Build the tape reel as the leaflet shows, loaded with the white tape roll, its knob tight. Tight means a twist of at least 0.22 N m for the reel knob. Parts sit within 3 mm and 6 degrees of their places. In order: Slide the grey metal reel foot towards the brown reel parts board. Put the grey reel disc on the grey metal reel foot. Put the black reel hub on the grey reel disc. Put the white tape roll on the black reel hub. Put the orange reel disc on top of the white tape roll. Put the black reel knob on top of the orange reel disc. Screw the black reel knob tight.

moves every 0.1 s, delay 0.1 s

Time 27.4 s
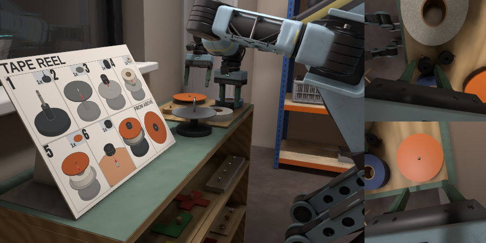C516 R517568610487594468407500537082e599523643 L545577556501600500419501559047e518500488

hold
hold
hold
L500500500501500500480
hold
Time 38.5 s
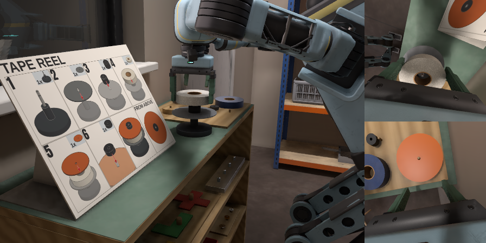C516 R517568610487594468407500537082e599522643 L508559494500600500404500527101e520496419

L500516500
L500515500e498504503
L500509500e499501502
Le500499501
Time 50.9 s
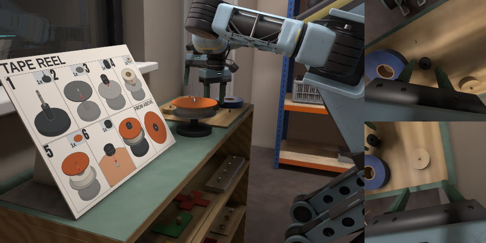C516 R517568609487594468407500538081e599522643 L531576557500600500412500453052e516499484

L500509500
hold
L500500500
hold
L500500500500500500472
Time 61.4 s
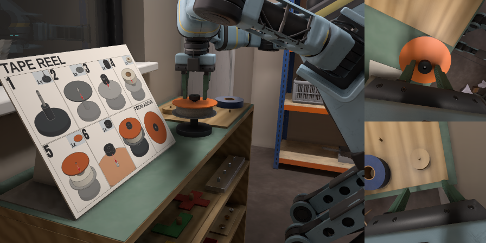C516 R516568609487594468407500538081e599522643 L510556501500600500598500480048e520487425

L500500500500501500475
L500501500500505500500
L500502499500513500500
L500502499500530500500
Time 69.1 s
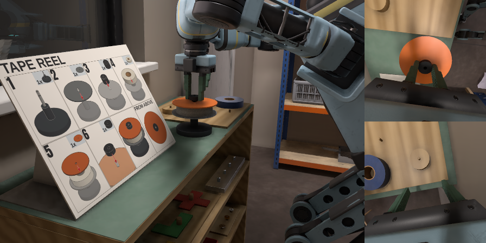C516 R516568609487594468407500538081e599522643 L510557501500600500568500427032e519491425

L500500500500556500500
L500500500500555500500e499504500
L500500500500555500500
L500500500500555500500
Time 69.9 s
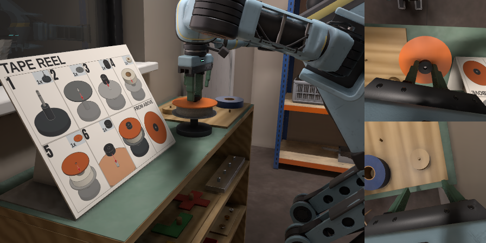C516 R516568609487594468407500538081e599522643 L510557501500600501428500431032e518496424

L500500500499555500500
L500500500499555500500e499503500
L500500500500555500500
L500500500500555500500
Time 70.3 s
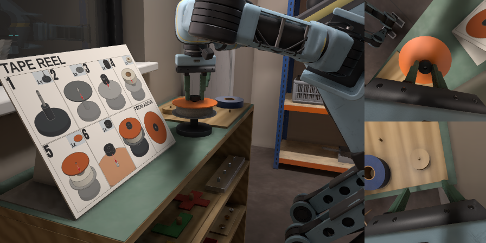C516 R516568609487594468407501538081e599522643 L510557500500600501401500516032e517498424

L500500500500555500500e499503501
L500500500500556500500
L500500500500556500500
L500499500500555500500e499504501
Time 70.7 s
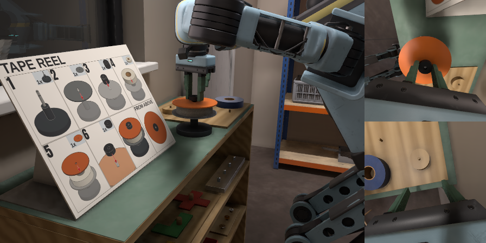C516 R516568609487594468407500538081e599522643 L510557500500600500445500583032e517500424

L500499500500556500500
L500499500500556500500
L500499500500555500500e499503502
L500499501500556500500
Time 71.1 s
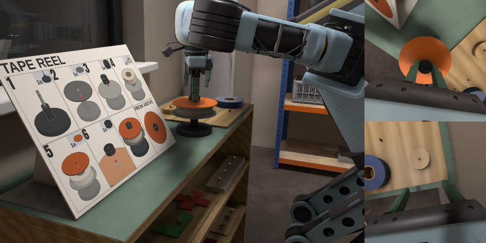C516 R516568609487594468407500538081e599522643 L510557500500600500523500597032e516502424

L500499501500556500500e499502502
L500499501500556500500
L500499500500555500500e500502499
L500499500500551500500
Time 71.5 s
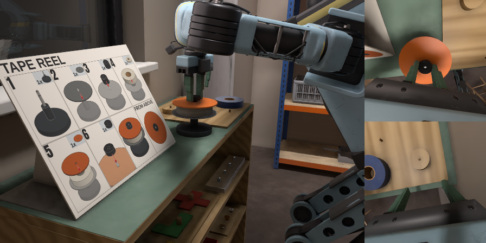C516 R516568609487594468407500538081e599522643 L510557500500600500582500557032e516503424

L500499501500532500500
L500499501500512500500
hold
hold
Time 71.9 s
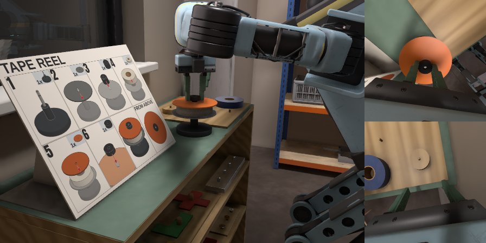C516 R516568609487594468407500538081e599522643 L510557500500600500598500521032e516504424

L500499501500495500516
L500498501500487500500
L500499500500470500500e501494501
L500500499500454500500
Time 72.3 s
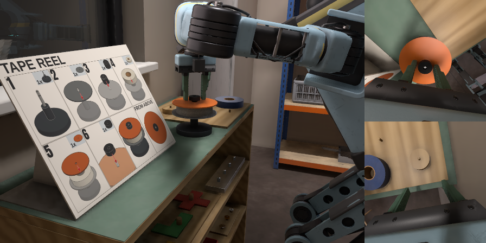C516 R516568609487594468407500538081e599522643 L510556501500600500591500542048e516503424

L500500500500446500500
L500500500500445500500
L500500500500445500500e501495500
L500500499500444500500
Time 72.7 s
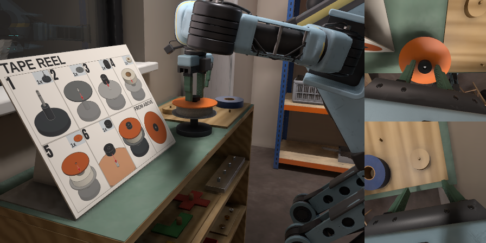C516 R516568609487594468407500538081e599522643 L510556501500600500531500595048e516502424

L500500500500445500500
L500501500500445500500e501494501
L500500500500444500500
L500499500500445500500
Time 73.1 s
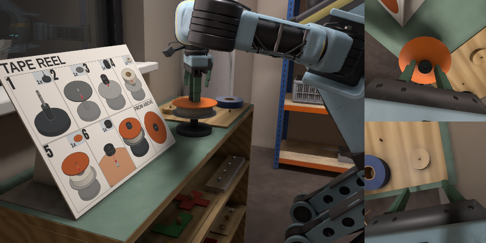C516 R516568609487594468407500538081e599522643 L510556501500600500461500592048e517500424

L500500500500445500500e501495500
L500500500500445500500
L500500500500445501500
L500500500500445500500e501496500
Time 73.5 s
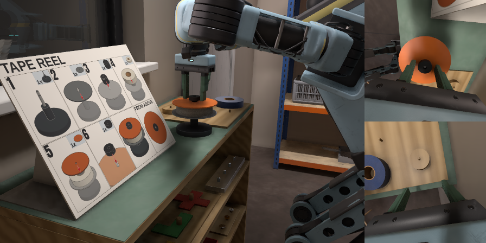C516 R516568609487594468407500538081e599522643 L510556501500600500406500534048e517498424

L500500500500444500500
L500500500500444500500e502492500
L500500500500444501500
L500500500500445501500
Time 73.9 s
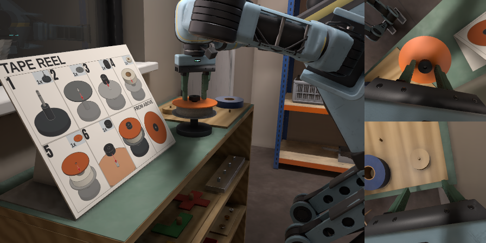C516 R516568609487594468407501538081e599522643 L510556501500600500412500453048e518495424

L500500500500446500500
L500500500500445500500e502492500
L500500500500445500500
L500500500500444500500
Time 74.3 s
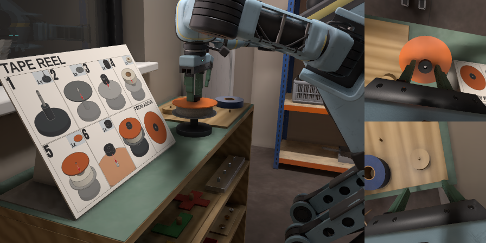C516 R516568609487594468407500538081e599522643 L510556501500600500474500403048e518493425

L500500500500445500500e502493500
L500500500500445500500
L501500500500444500500
L500500500500445500500
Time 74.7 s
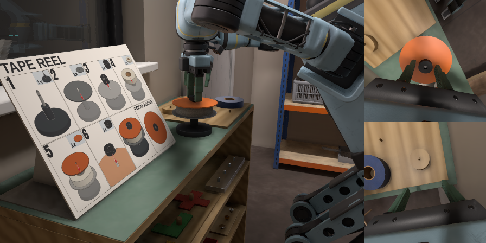C516 R516568609487594468407500538081e599522643 L510557501500600500553500415048e519491425

L500500500500444500500e502492503
L500500500500448500500
L500500500499467500500
hold
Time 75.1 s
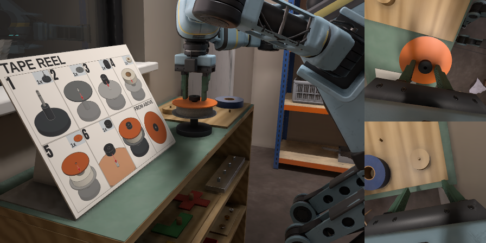C516 R516568609487594468407500538081e599522643 L510556501500600500598500479048e519488425

L500500500500498500500
hold
hold
L500501500500505500475
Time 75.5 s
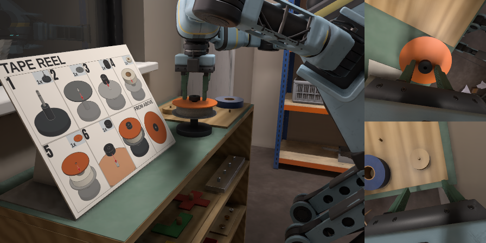C516 R516568609487594468407500538081e599522643 L510556501500600500598500480048e519488425

L500502500500513500500
L500501499500530500500
L500500500500546500500e499504499
L500500500500554500500
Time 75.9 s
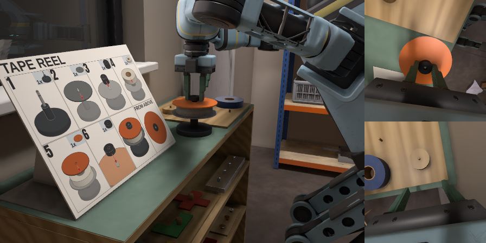C516 R516568609487594468407501538081e599522643 L510557501500600500587500451032e519490425

L500500500500556500500
L500500500500555500500e499505498
L500500500500555500500
L500500500500556500500
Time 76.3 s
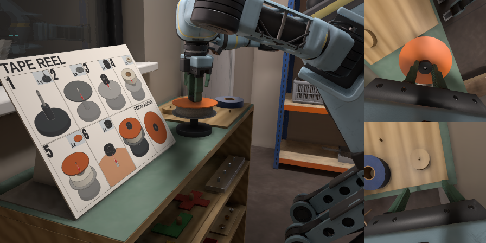C516 R516568609487594468407500538081e599522643 L510557501500600500513500401032e518493424

L500500500500556499500e499504499
L500500500500556499500
L500500500500555500500
L500500500500555500500
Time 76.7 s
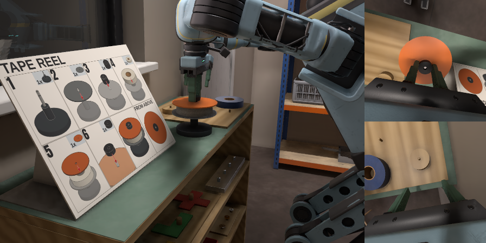C516 R516568609487594468407500538081e599522643 L510557500500600500443500418032e518495424

L500500500500555500500e499503501
L500500500500556500500
L500499500500556500500
L500499500500556500500e499504501
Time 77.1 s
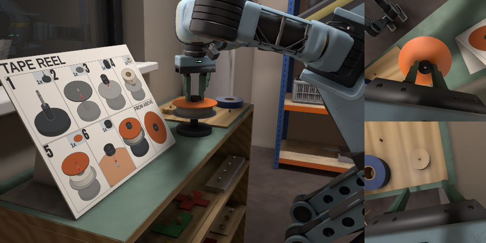C516 R516568609487594468407500538081e599522643 L510557500500600500401500485032e517498424

L500499500500555500500
L500499500500556500500
L500499500500555500500e499503502
L500499500500555500500
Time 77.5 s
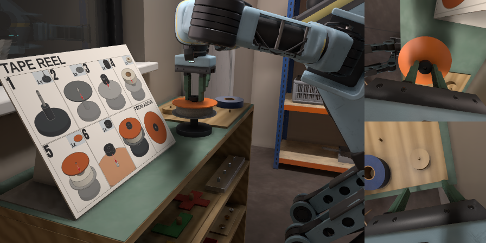C516 R516568609487594468407501538081e599522643 L510557500500600500422500563032e517500424

L500499500500556500500
L500499500500556500500e499504501
L500499500500555500500
L500499500500556500500e499503502
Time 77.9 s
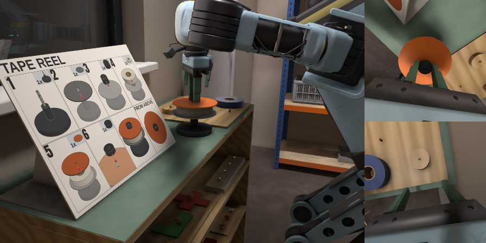C516 R516568609487594468407500538081e599522643 L510557500500600500493500600032e516502424

L500499500500556500500
L500499500500555500500e500501500
L500499500500555500500
L500499500500556500500
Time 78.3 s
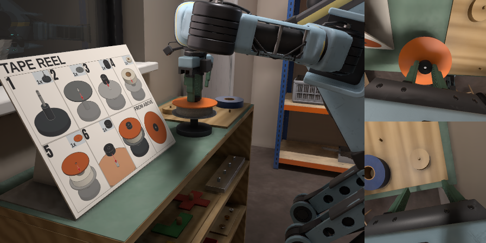C516 R516568609488594468407501538081e599522643 L510557500500600500569500572032e516503424

L500499500500552500500e499503502
L500499500500533500500
hold
L500499500500502500500
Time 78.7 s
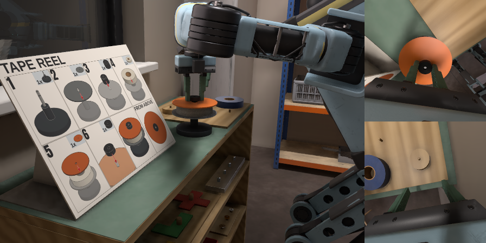C516 R516568609487594468407500538081e599522643 L510557500500600500598500521032e516504424

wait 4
L500498500
hold
hold
L500497500500495500516
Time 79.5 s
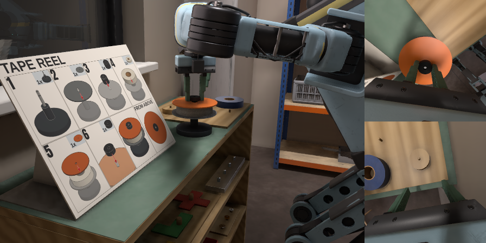C516 R516568609487594468407500538081e599522643 L510557500500600500598500521032e516504424

L500497500500487500500
L500497500500470500500
L501500500500454500500e501495500
L500501500500447500500
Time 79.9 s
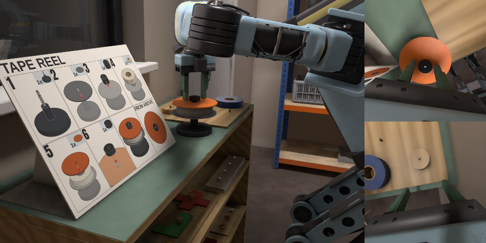C516 R516568609487594468407500538081e599522643 L510556501500600501581500559048e516503424

L500500500500446500500
L500500500500445500500e501494500
L500500500500445500500
L500500500500445500500
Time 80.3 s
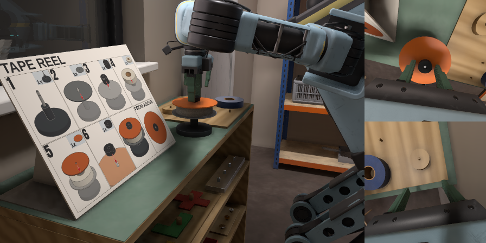C516 R516568609487594468407500538081e599522643 L510556501500600500513500599048e516501424

L500500500500445500500e501495500
L500500500500446500500
L500500500500445500500
L500500500500445500500e501495500
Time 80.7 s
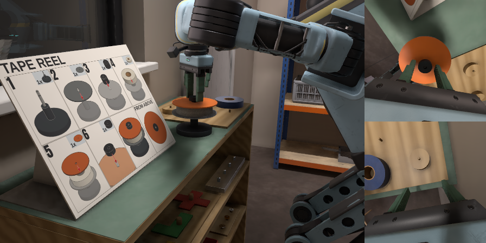C516 R516568609487594468407500538081e599522643 L510557501500600500437500577048e517500424

L500500500500445500500
L500500500500445500500
L500500499500445500500e502494499
L500500499500445501500
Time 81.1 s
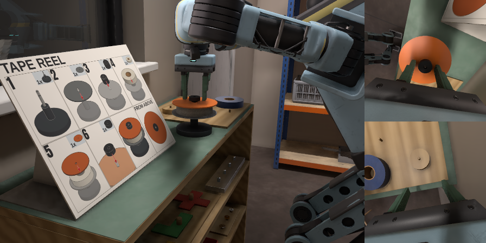C516 R516568609487594468407500538081e599522643 L510557500500600500400500506048e517497424

L500500500500446501500
L500500501500445500500e501494501
L500500500500445500500
L500500500500445500500
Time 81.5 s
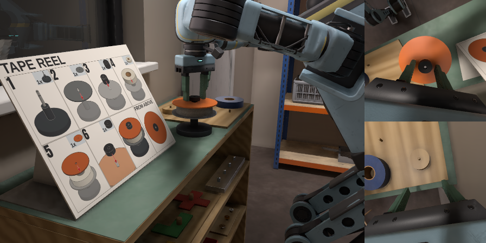C516 R516568609487594468407500538081e599522643 L510556501500600500427500431048e518495424

L500500500500445500500e501495501
L500500500500444500500
L500500500500445501500e502493501
L500501499500445500500
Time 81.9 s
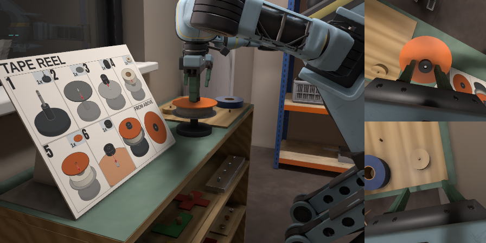C516 R516568609487594468407500538081e599522643 L510557500500600500501500400048e518493424

L500499500500449500500
L500499500500468500500
L500500500500488500500
hold
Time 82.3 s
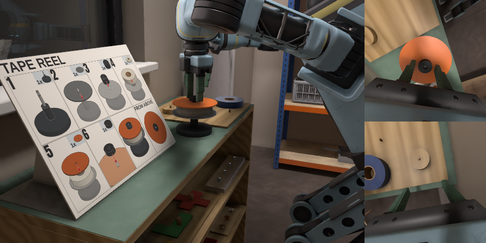C516 R516568609487594468407500538081e599522643 L510556500500600500548500412048e519492424

hold
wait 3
L500501500e501496500
hold
hold
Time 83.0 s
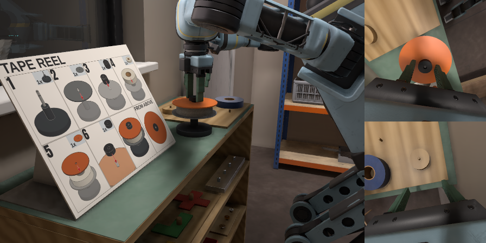C516 R516568609487594468407500538081e599522643 L510557500500600500548500412048e519491425

hold
L500501501500503500475
L500502501500507500500
L500501501500512500500
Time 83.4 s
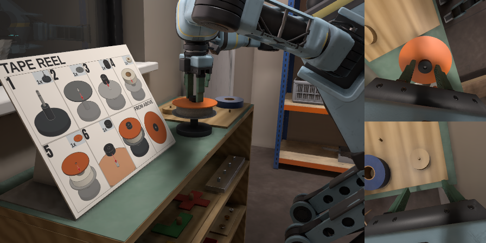C516 R516568609487594468407500538081e599522643 L510557501500600500544500410034e519491425

L500501500500516500500
L500501500500518500500
L500502500500521500500
L500502500500532500500
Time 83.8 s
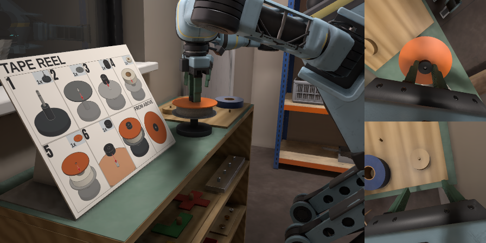C516 R516568609487594468407500538081e599522643 L510557501500600500523500403033e518493425

L500502500500543500500e499503500
L500502501500549500500
L500502501500550500500
L500502501500551500500
